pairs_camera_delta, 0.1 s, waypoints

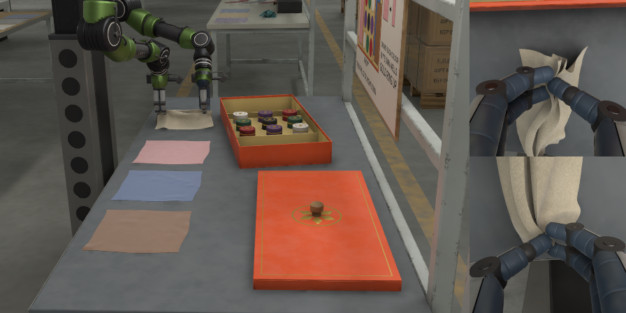R -264 -166 2294, 2 94 33, 0 33 -94, 0, tips 0 -5 141, 12 7 144, -12 5 143. L -109 -169 2295, 2 94 35, 0 35 -94, 0, tips 0 8 142, 12 -3 144, -12 -3 143. Base. Camera 1480, -2 -94 -34

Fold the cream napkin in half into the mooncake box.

R: position x=+0 y=+2 z=+0 thumb thumb_x=+0 thumb_y=+13 thumb_z=-8 index index_x=+0 index_y=-13 index_z=-6 middle middle_x=+0 middle_y=-11 middle_z=-5 | L: position x=+0 y=+2 z=+1 thumb thumb_x=+0 thumb_y=-15 thumb_z=-9 index index_x=+0 index_y=+13 index_z=-6 middle middle_x=+0 middle_y=+12 middle_z=-6 | base forward=+0 left=+0 turn_left=+0.0
